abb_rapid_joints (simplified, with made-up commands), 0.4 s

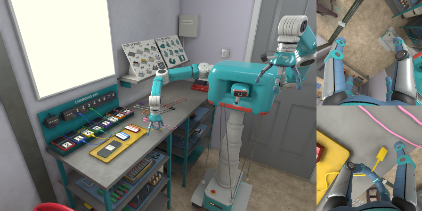R joints 59 68 -70 84 -93 75 126, 490 -417 35, 0 0 -100, 13 99 0, 0, tips 0 -4 111, 75 0 122, 0 4 111, -75 0 122. L joints 127 35 -104 30 -52 114 -69, 538 218 488, 0 -1 -100, 0 -100 1, 126, tips 0 73 123, 73 0 123, 0 -73 123, -73 0 123. Torso joints 512. Base. Camera 1412 236 741, -75 -51 -42, -56 83 -2
T_ROB_R: MoveAbsJ [59.5,67.9,-70.1,84.3,-93.3,74.9,126.0], v10, fine, tool0;
T_ROB_R: g_MoveTo 0.0;
T_ROB_R: Set_thumb [0.0,-4.5,110.7];
T_ROB_R: Set_index [75.2,0.0,121.8];
T_ROB_R: Set_middle [0.0,4.3,110.8];
T_ROB_R: Set_ring [-75.5,0.0,121.9];
T_ROB_L: MoveAbsJ [126.9,35.4,-104.2,29.7,-51.7,113.5,-69.3], v10, fine, tool0;
T_ROB_L: g_MoveTo 126.1;
T_ROB_L: Set_thumb [0.0,72.7,123.1];
T_ROB_L: Set_index [72.8,0.0,123.1];
T_ROB_L: Set_middle [0.0,-72.7,123.1];
T_ROB_L: Set_ring [-72.8,0.0,123.1];
Set_torso [512.2];
Set_base [0.0,0.0,0.0];

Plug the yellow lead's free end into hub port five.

T_ROB_R: MoveAbsJ [58.6,63.1,-70.7,77.6,-94.7,72.9,129.7], v80, fine, tool0;
T_ROB_R: Set_thumb [0.0,3.1,104.4];
T_ROB_R: Set_index [75.5,0.0,121.5];
T_ROB_R: Set_middle [0.0,-7.9,101.0];
T_ROB_R: Set_ring [-75.4,0.0,121.7];
T_ROB_L: Set_middle [0.0,-72.8,123.1];
Set_base [-0.1,0.0,0.0];
